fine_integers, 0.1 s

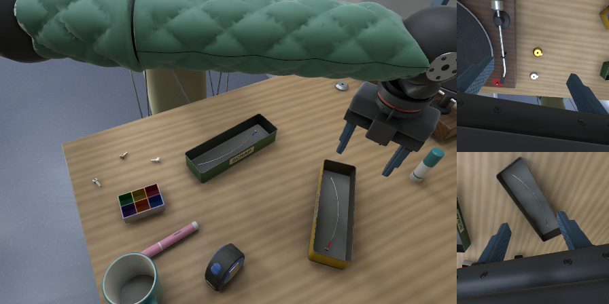R 815 154 168, 1 0 -100, 81 59 0, 70. L 645 422 278, 0 0 -100, 0 -100 0, 110. Camera 1044 -185 576, -59 23 -78, 33 94 3
81525,15441,16814,14273,27917,-7,7010,64476,42194,27776,31401,0,-26,11000

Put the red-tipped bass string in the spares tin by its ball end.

81083,15786,17208,14281,27944,-20,7010,64486,42192,27775,31412,6,-14,11000
